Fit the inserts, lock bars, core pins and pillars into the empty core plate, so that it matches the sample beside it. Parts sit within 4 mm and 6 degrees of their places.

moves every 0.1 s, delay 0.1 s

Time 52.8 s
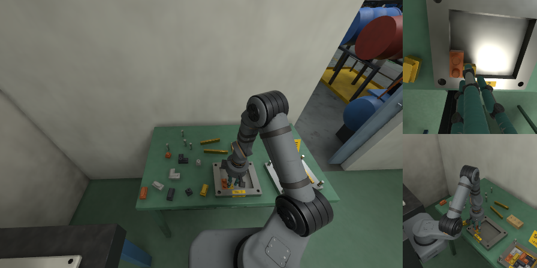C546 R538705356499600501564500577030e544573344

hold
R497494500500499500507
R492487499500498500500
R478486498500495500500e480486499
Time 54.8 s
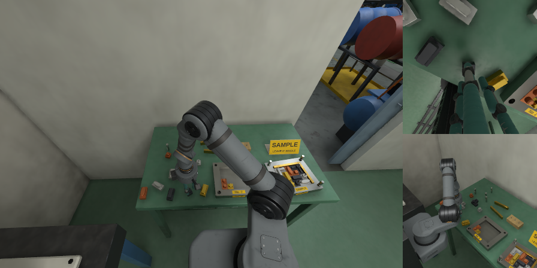C546 R481707349500600500520500598037e499578337

hold
R499507500
R498514500
R498514500
R499511500
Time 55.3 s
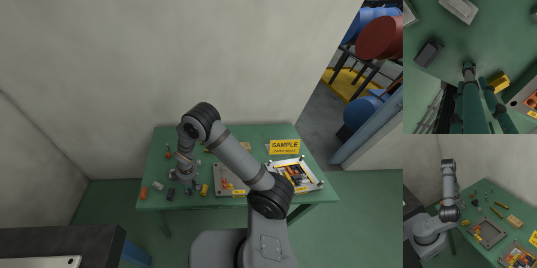C546 R480710349500600500520500598037e497580337

R500507500
R500503500
hold
hold
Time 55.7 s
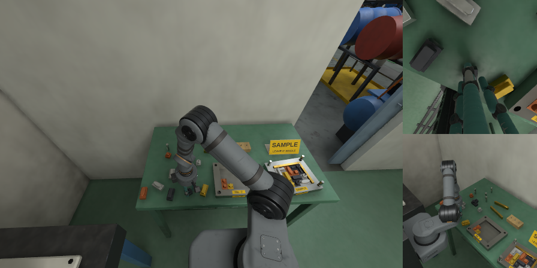C546 R480713349500600500520500598037e496583338

R501500500500500500473
hold
hold
hold
hold
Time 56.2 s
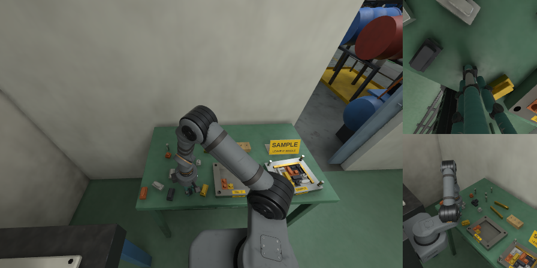C546 R480713349500600500520500598023e496583338

hold
hold
hold
hold
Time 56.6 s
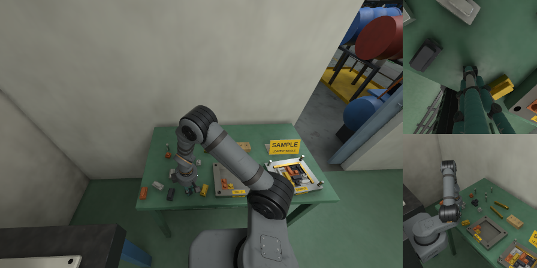C546 R480713349500600500520500598021e496583338

hold
R500495500
R500489500
R500478500
